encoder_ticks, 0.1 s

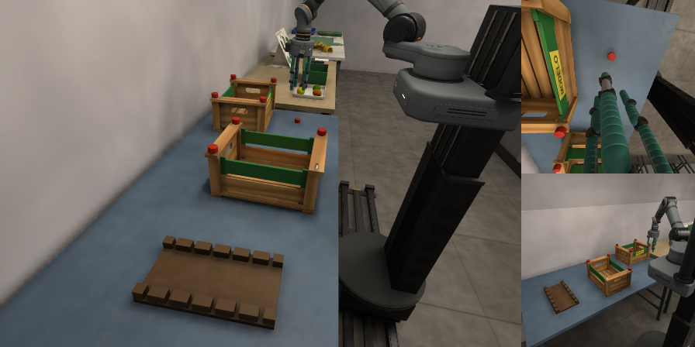R joints 50 -21 44 96 -11 45 -1, 512 -322 979, 2 0 -100, -65 -76 -1, 50. Torso joints 873. Base. Camera 396 977 1361, 17 -81 -56, -97 -23 3
2622,1815,2551,3144,1922,2557,2032,50,873,0,0,2048

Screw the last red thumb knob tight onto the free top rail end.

2653,1821,2633,3110,1942,2501,1906,50,873,0,0,2048
